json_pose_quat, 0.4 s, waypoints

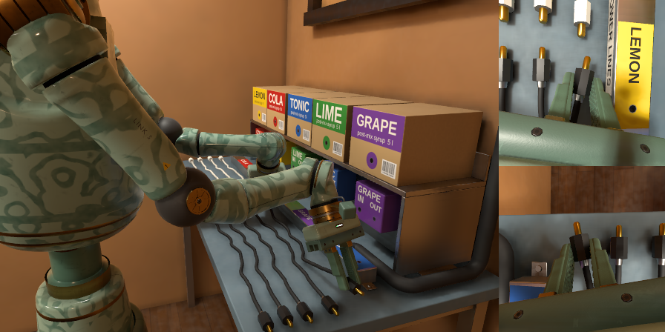R 509 -240 848, 12 -49 -86, -98 -21 -2, 20. L 515 242 847, 10 47 -88, 99 -17 3, 20. Base. Camera 150 -733 1253, 29 91 -28, 95 -31 -1
{"right": {"position": [0.509, -0.240, 0.848], "rotation": [0.158, 0.749, -0.609, 0.211], "gripper": 0.020}, "left": {"position": [0.515, 0.242, 0.847], "rotation": [0.149, -0.739, -0.627, -0.196], "gripper": 0.020}, "base": [0.000, 0.000, 0.000]}

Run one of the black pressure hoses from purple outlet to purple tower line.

{"right": {"position": [0.481, -0.221, 0.897], "rotation": [0.052, 0.825, -0.513, 0.232], "gripper": 0.000}, "left": {"position": [0.480, 0.203, 0.891], "rotation": [0.034, -0.735, -0.667, -0.117], "gripper": 0.000}}
